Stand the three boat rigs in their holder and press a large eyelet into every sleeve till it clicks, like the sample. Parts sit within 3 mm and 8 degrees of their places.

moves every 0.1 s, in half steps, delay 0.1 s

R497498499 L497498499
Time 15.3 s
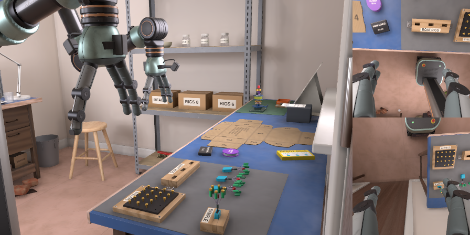C512 R473529384500600500546500589126t500425646i512574647m488574647e402490414 L487546511500600500454500411126t500575645i512426647m488426647e422509551

B501502501
B503508504
B507517509
B510525513
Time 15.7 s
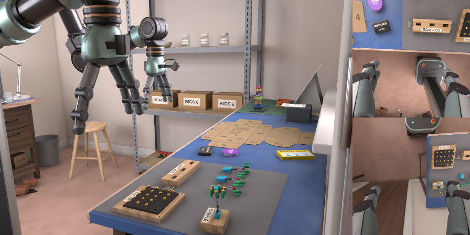C512 R476529387500600500545500589126t500425646i512574647m488574647e406490417 L488546514500600500455500411126t500575645i512426647m488426647e424510554

B513533517
B516541521
B518547525
B520552528
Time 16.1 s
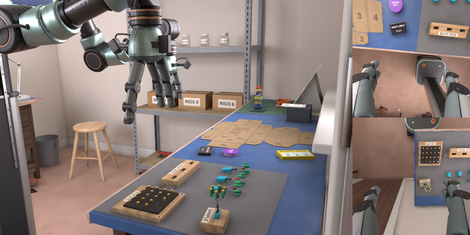C512 R496529407500600500539500592126t500425646i512574647m488574647e423490432 L501546534500600500461500408126t500575645i512426647m488426647e433510570

B522558531
B523561532
B524563533
B525567535
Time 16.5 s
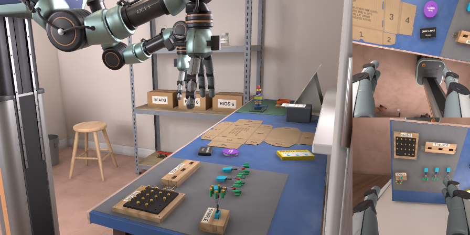C512 R520529434500600500532500595126t500425646i512574647m488574647e442490450 L514546562500600500468500405126t500575645i512426647m488426647e442510588

B525568536
B525567535
B525566535
B524563533
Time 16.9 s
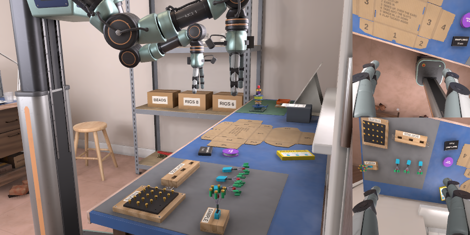C512 R550529478500600500521500598126t500425646i512574647m488574647e473490488 L529546603500600500480500402126t500575645i512426647m488426647e456509625

B522559531
L496496498 B521554529
B519549526
B516542522
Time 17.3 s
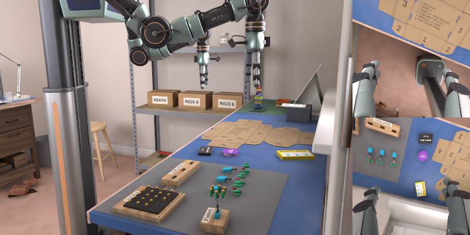C512 R567529508500600500513500599126t500425646i512574647m488574647e488490509 L537546632500600500487500401126t500575645i512426647m488426647e461509645

B514536519
B511528515
B508520511
B504511506
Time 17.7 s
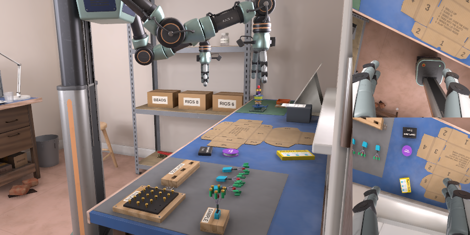C512 R577529529500600500508500600126t500425646i512574647m488574647e499490527 L540546651500600500492500400126t500575645i512426647m488426647e464510661

hold
hold
hold
hold
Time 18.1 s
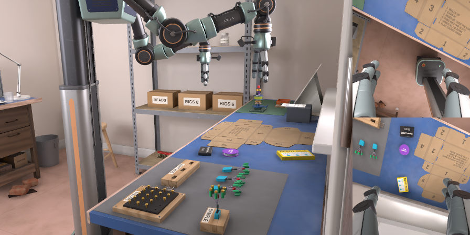C512 R578529531500600500507500600126t500425646i512574647m488574647e501490531 L540546653500600500493500400126t500575645i512426647m488426647e464510664

hold
R494506494501514494500t500502500i500498500m500498500 L499500503
R486512483502528492500t500511500i500489500m500489500
R479516476503536491500t500512500i500488500m500488500
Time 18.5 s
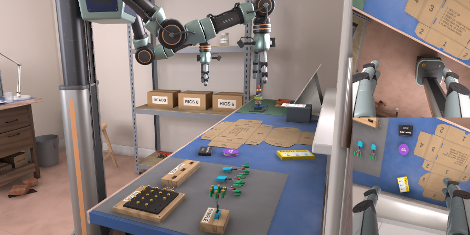C512 R577531530503600500517499599125t500428646i512570647m488570647e498492530 L540546653500600500493500400126t500575645i512426647m488426647e465509664

R482516476503536491500t500511499i500489499m500489499
R482518476504536492500t500508499i500490499m500490499
R483518478503536493500t500506500i500489500m500489500
R484516480503534493500t500506500i500488500m500488500
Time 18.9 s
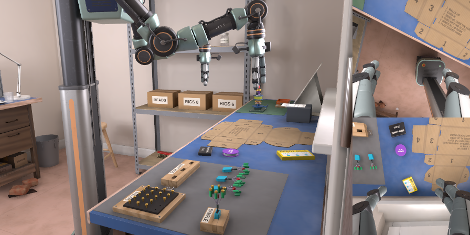C512 R574535525509600501542495591097t500441645i512555646m488555646e492498527 L540546653500600500493500400126t500575645i512426647m488426647e465509664

R483516478502534496500t500506500i500487500m500487500
R483518478502536496500t500507500i500488500m500488500
R483518478504536495500t500508500i500488500m500488500
R483518478505536497500t500508500i500488500m500488500
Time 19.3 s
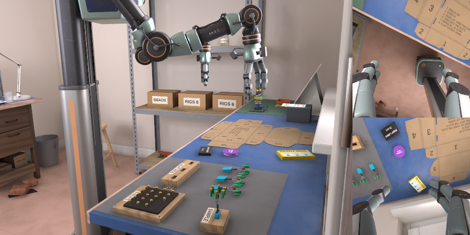C512 R571538521512599500562492578078t500448646i512543647m488543647e488501525 L540546653500600500493500400126t500575645i512426647m488426647e465509664

R482518476503534498500t500509500i500488500m500488500
R483518478503534498500t500509500i500488500m500488500
R483518478503536498500t500509500i500495500m500495500
R482518476503536498500t500511500i500495500m500495500
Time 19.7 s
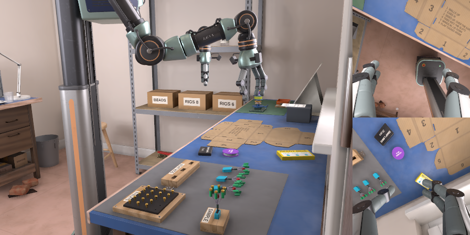C512 R568543516514599500580489560054t500458646i512529647m488529647e483504522 L540546653500600500493500400126t500575645i512426647m488426647e465509664

R482518476503536498500t500512500i500497500m500497500
R482518476503536498500t500512500i500497500m500497500
R483520478504536499500t500505499i500494499m500494499
R482520476504536499500t500503500i500499500m500499500
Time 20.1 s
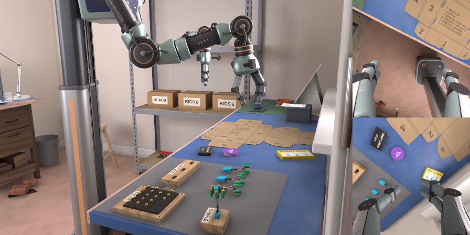C512 R564547512515599498592486536037t500471646i512526647m488526647e478506518 L540546653500600500493500400126t500575645i512426647m488426647e465509664

R482518476503536498500t500505499i500496499m500496499
R482518476503536498500t500502500i500502500m500502500
R482518476504536499500
R483518478504536499500
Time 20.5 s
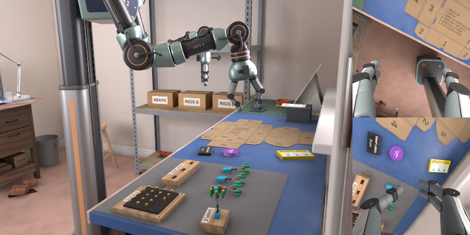C512 R561551507515599497598485510032t500475645i512523646m488523646e474508515 L540546653500600500493500400126t500575645i512426647m488426647e465509664

R483520478503536498500
R482520476503536498500
R482518476504536499500
R482518476503536501500
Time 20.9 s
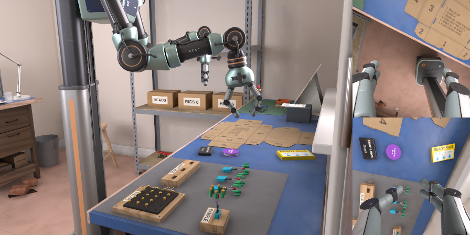C512 R557556501515599496597484480034t500474645i512525646m488525646e469509510 L540546653500600500493500400126t500575645i512426647m488426647e465509664

R483520478504536499500
R483518478504536499500
R482518476503536501500
R483518478503534501500
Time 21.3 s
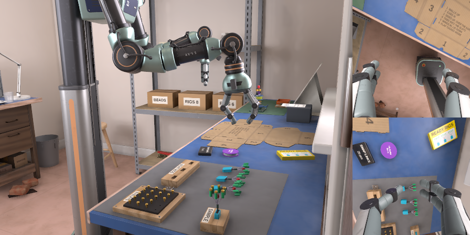C512 R554561496514599495588485454034t500474645i512525646m488525646e467509507 L540546653500600500493500400126t500575645i512426647m488426647e465509664

R483518478504536499500
R483518478503536498500
R482520476503536501500
R482520476503536501500
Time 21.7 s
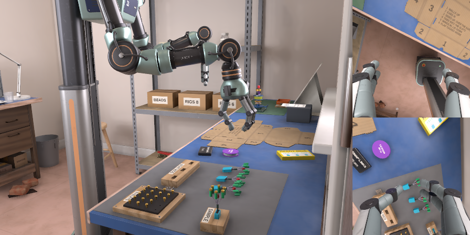C512 R550565491512599494572487432034t500474645i512525646m488525646e464509503 L540546653500600500493500400126t500575645i512426647m488426647e465509664

R483518478504536499500
R484518480503536501500
R485518481503534501500
R491512490502520499500
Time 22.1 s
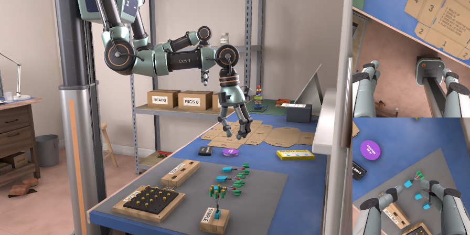C512 R547569487510599493552489415034t500474645i512525646m488525646e462509500 L540546653500600500493500400126t500575645i512426647m488426647e465509664

R495502496500506500500
hold
R498498501500500500500
R497500499500502500500
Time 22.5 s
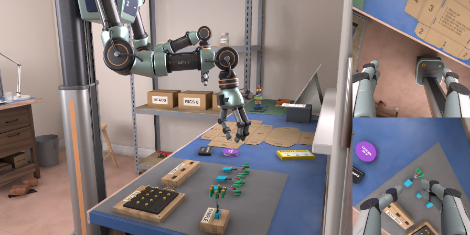C512 R547570486510599493550489414034t500474645i512525646m488525646e462509500 L540546653500600500493500400126t500575645i512426647m488426647e465509664

R494510494503514501500
R492518488504528502500
R491524487505534504500
R492526488505536504500
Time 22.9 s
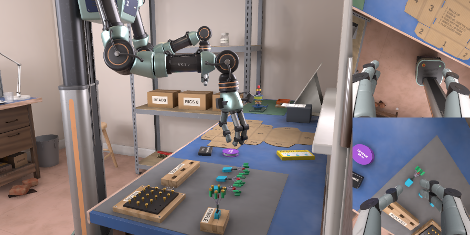C512 R545574485507600494535492407034t500474645i512525646m488525646e463509499 L540546653500600500493500400126t500575645i512426647m488426647e465509664

R494526492505536504500
R497524495506536506500
R497526499506534506500
R500526500506534506500
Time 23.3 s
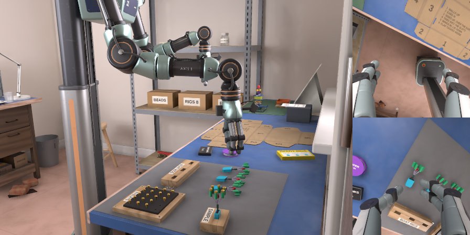C512 R545580483502600497509497400034t500474645i512525646m488525646e466507499 L540546653500600500493500400126t500575645i512426647m488426647e465509664

R500526500507534507500
R499522498506532508500
R497512499503520505500
R498502501
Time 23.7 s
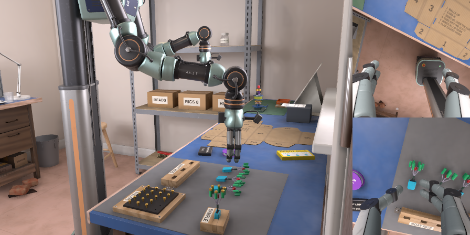C512 R545585483497600501488501401034t500474645i512525646m488525646e471506499 L540546653500600500493500400126t500575645i512426647m488426647e465509664

hold
R497498499500500500500
hold
hold
hold
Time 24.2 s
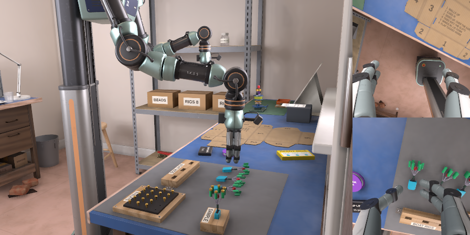C512 R545585483496600502487501401034t500474645i512525646m488525646e471506499 L540546653500600500493500400126t500575645i512426647m488426647e465509664

hold
hold
R497496499
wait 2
R497498499
hold
R497502499
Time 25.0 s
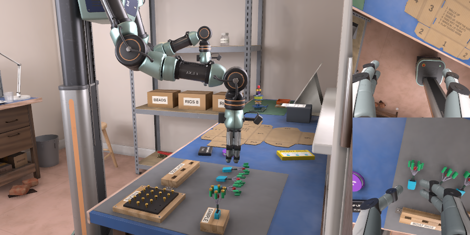C512 R545584483496600502487501401034t500474645i512525646m488525646e471506499 L540546653500600500493500400126t500575645i512426647m488426647e465509664

R497528499
R497550499
R497546499
R498526501
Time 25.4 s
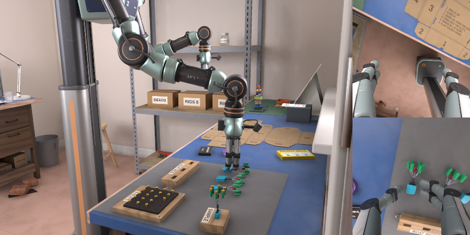C512 R544592483496600502487501401034t500474645i512525646m488525646e473505499 L540546653500600500493500400126t500575645i512426647m488426647e465509664

R498510501
hold
hold
Rt500503500i500497500m500497500
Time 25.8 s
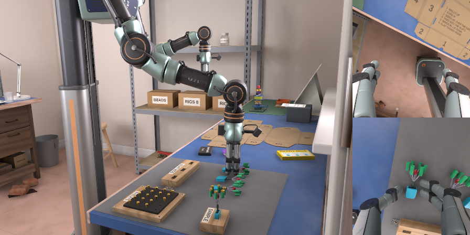C512 R544594483496600501487501401034t500474645i512525646m488525646e475505500 L540546653500600500493500400126t500575645i512426647m488426647e465509664

Rt500510500i500490500m500490500
Rt500505499i500497500m500497500
Rt500501500i500499500m500499500
Rt500503500i500496500m500496500
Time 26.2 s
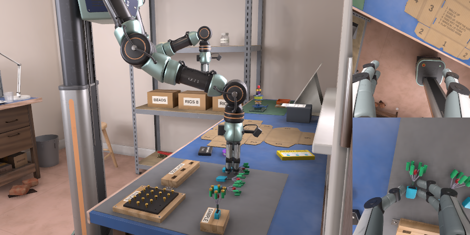C512 R544594483496600501487501401023t500480645i512520646m488520646e475505500 L540546653500600500493500400126t500575645i512426647m488426647e465509664

Rt500503501i500496501m500496501
Ri500496500m500496500
Rt500503499
Rt500511496i500492497m500492497
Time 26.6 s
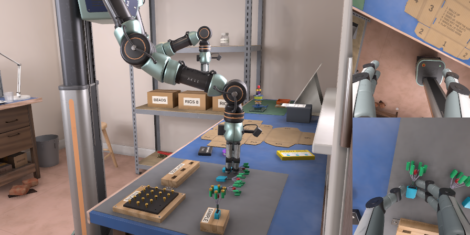C512 R544594483497600501487501401018t500482646i512517647m488518647e475505500 L540546653500600500493500400126t500575645i512426647m488426647e465509664

Rt500517492i500488495m500487495
R498496501t500513494i500491496m500488495
R498488501t500512495i500492497m500487495
R497478499t500511496i500493498
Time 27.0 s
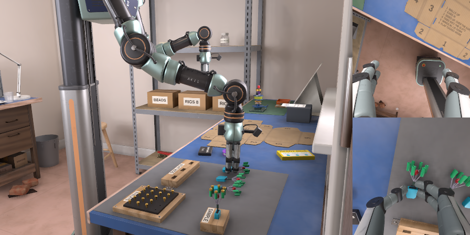C512 R544593483496600502487501401013t500485644i512514645m488517646e475505500 L540546653500600500493500400126t500575645i512426647m488426647e465509664

R499466498m500487496
R499454498
R498448501t500511496i500494498m500488496
R498446501m500489496
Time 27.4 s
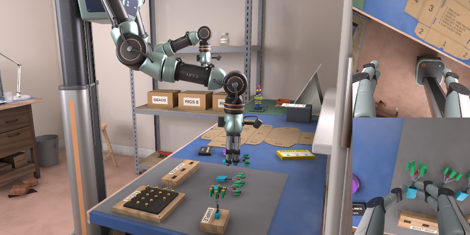C512 R544586483497600501487501401013t500485645i512513645m488517647e472506499 L540546653500600500493500400126t500575645i512426647m488426647e465509664

R497464499t500510496i500495498
R497486499t500509497i500496499m500490497
hold
Rt500508497
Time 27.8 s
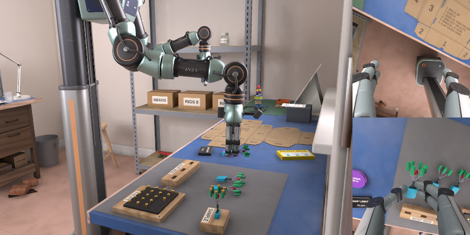C512 R544580483497600501487501401014t500484645i512514646m488517647e470506498 L540546653500600500493500400126t500575645i512426647m488426647e465509664

R498498501501498497500i500496499m500491497
R498494501497492488500t500507497i500497499
R496488501493488476500m500492497
R493484500491486470500t500506498
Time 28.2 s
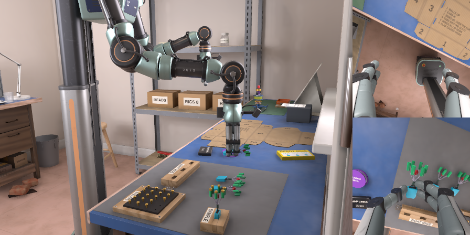C512 R545580483502600500491500400014t500484645i512514646m488517647e467507497 L540546653500600500493500400126t500575645i512426647m488426647e465509664

R491482501493484468500
R491482501494482470500
R489482502494482470500
R485482503493482471500
